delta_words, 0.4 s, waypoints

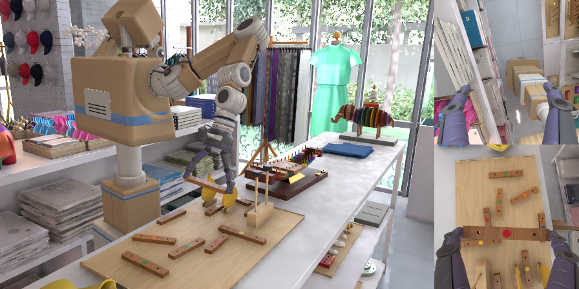R -25 343 904, -27 91 -30, -74 1 68, 126, tips 0 -81 142, 0 80 142. L -300 243 1796, 0 100 0, 72 0 -69, 126, tips 0 75 146, 0 -74 147. Base. Camera 498, 0 25 97, 100 -1 0

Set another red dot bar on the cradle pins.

R right 56 up 35 away 80 ccw 1t500515506i500477508 L right 0 tipaway 0 B500500500
